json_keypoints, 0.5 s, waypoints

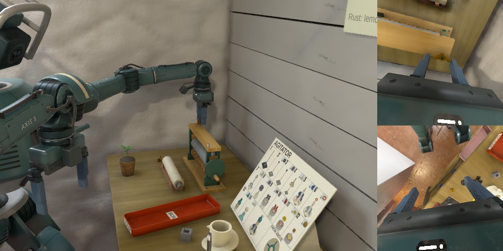R 283 -58 276, 0 0 -100, 0 100 0, 110. L 247 761 189, 0 -1 -100, -64 77 -1, 48. Base. Camera 809 -575 675, -40 86 -33, 91 42 1
{"right": {"points": [282.9, -57.5, 395.7, 282.9, -122.5, 275.7, 283.0, 7.5, 275.7]}, "left": {"points": [246.8, 761.8, 308.8, 225.3, 786.8, 188.5, 268.6, 735.0, 189.0]}, "base": [0.0, 0.0, 0.000]}

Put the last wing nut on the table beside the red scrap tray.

{"right": {"points": [282.6, -57.7, 395.8, 282.6, -122.7, 275.8, 282.7, 7.3, 275.8]}, "left": {"points": [238.8, 757.3, 309.2, 217.3, 782.3, 189.0, 260.7, 730.6, 189.4]}, "base": [-0.1, 0.0, 0.000]}
